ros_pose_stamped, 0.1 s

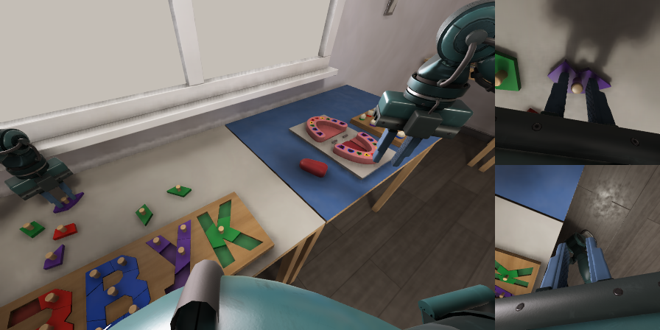R 341 -346 237, 0 0 -100, -53 -85 0, 24. L 548 459 21, -1 0 -100, 74 -67 -1, 24. Base. Camera 110 -15 488, 71 -14 -69, -19 -98 0
right_pose: {position: {x: 0.3406, y: -0.3461, z: 0.2370}, orientation: {x: 0.962, y: -0.274, z: 0.002, w: 0.001}}
right_gripper: {position: 0.0238}
left_pose: {position: {x: 0.5484, y: 0.4586, z: 0.0212}, orientation: {x: -0.914, y: -0.406, z: 0.005, w: 0.004}}
left_gripper: {position: 0.0239}
base: {forward: 0.0000, left: 0.0000, turn_left: 0.000}

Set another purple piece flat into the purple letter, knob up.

right_pose: {position: {x: 0.3407, y: -0.3461, z: 0.2370}, orientation: {x: 0.962, y: -0.274, z: 0.002, w: 0.002}}
left_pose: {position: {x: 0.5482, y: 0.4586, z: 0.0209}, orientation: {x: -0.914, y: -0.405, z: 0.005, w: 0.004}}
left_gripper: {position: 0.0000}
base: {forward: 0.0000, left: 0.0001, turn_left: 0.000}
